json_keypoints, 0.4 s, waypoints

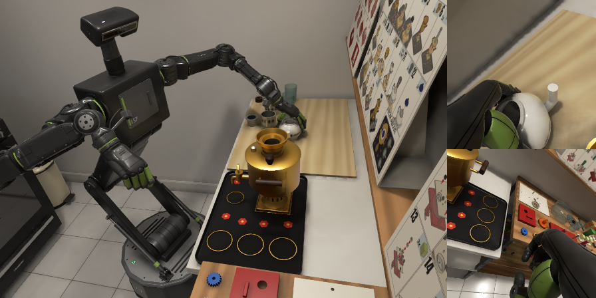R 392 -299 257, 0 0 -100, 100 0 0, 8, tips 17 31 106, 18 64 108, 7 43 74, -10 41 66, -22 39 60. L 507 442 52, -1 0 -100, -95 -32 1, 96, tips 15 14 122, 21 -108 123, 4 -101 125, -12 -100 122, -28 -103 103. Base. Camera 1024 -708 827, -51 65 -56, 83 55 -12
{"right": {"points": [391.9, -299.4, 376.9, 377.8, -299.5, 257.0, 405.3, -299.4, 256.9], "thumb": [17.5, 30.8, 106.2], "index": [17.6, 63.6, 107.8], "middle": [6.6, 43.0, 73.9], "ring": [-10.2, 40.5, 66.1], "little": [-21.7, 38.8, 59.5]}, "left": {"points": [507.9, 442.1, 171.7, 452.3, 423.0, 52.1, 562.2, 460.2, 51.3], "thumb": [15.5, 13.7, 122.4], "index": [21.3, -107.8, 123.4], "middle": [4.2, -101.3, 125.1], "ring": [-12.0, -100.4, 121.6], "little": [-28.2, -103.2, 102.8]}, "base": [0.0, 0.0, 0.000]}

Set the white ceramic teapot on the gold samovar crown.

{"right": {"points": [392.1, -299.3, 376.9, 377.8, -299.4, 257.0, 405.5, -299.3, 256.9], "thumb": [16.8, 30.7, 106.9], "index": [17.6, 63.5, 107.7], "middle": [6.6, 43.0, 74.1], "ring": [-10.2, 40.6, 66.3], "little": [-21.5, 38.8, 59.5]}, "left": {"points": [508.1, 442.1, 171.3, 458.3, 424.9, 51.7, 556.5, 458.2, 51.0], "thumb": [15.6, -27.7, 126.3], "index": [20.2, -87.3, 129.0], "middle": [4.2, -91.2, 126.0], "ring": [-12.0, -98.4, 121.6], "little": [-28.2, -105.6, 101.2]}}
